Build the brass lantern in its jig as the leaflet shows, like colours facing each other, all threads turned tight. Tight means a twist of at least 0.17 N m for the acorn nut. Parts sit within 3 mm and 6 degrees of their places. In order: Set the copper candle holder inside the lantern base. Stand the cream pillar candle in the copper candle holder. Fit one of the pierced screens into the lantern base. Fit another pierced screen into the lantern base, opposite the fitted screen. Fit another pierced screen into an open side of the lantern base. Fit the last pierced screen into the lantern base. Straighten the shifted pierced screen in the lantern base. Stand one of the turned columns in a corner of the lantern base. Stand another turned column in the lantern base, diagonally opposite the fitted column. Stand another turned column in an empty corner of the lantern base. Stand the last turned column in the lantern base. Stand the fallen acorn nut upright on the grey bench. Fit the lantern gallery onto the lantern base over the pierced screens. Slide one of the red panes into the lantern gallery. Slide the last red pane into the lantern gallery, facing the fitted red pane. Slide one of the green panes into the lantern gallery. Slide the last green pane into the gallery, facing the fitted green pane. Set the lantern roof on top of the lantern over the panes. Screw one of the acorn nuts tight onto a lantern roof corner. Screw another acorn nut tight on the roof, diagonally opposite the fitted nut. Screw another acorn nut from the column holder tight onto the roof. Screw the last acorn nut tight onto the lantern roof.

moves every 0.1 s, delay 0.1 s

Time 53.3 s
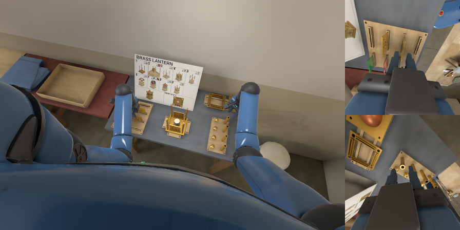C563 R587701352500600500550500413034e567639275 L444708356500600500474500404022e450649276

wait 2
L500506500
L500512499
L500514499
L500513499
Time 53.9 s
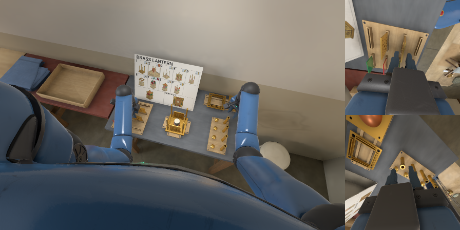C563 R587701352500600500550500413034e567639275 L444711356500600500474500403022e450649276

L500508500
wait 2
L500499500500500500478
hold
L500500500
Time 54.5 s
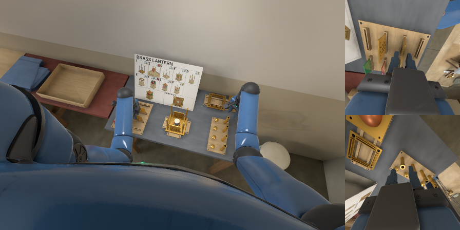C563 R587701352500600500550500413034e567639275 L444714356500600500474500403022e450649276

hold
hold
hold
hold
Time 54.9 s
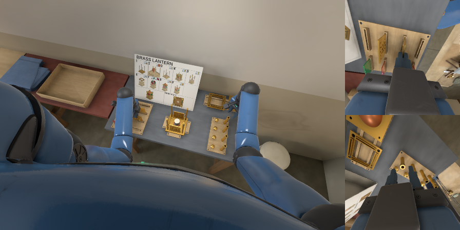C563 R587701352500600500550500413034e567639275 L444714356500600500474500403003e450649276

hold
L500490500
L501478500500499500500
L505465499500495500500
L509458499500490500500
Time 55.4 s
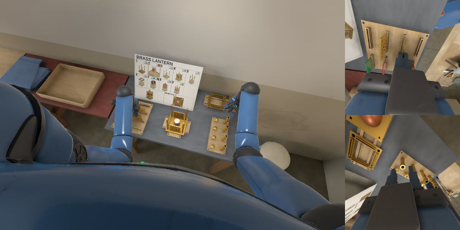C563 R587701352500600500550500413034e567639275 L444710356500600500474500403003e450649276

L513466499500486500500
L517479499499483500500
L518488499499482500500
L517493499500482499500
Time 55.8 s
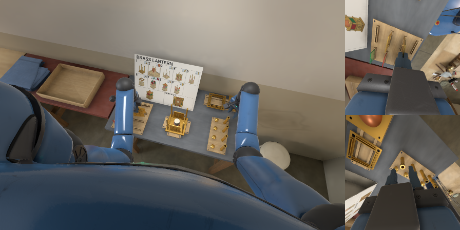C563 R587701352500600500550500413034e567639275 L450696355500600500495500400003e451649276

L517496499500482499500
L518498499500482500500
L518499499500482500500
L517500498500482500500
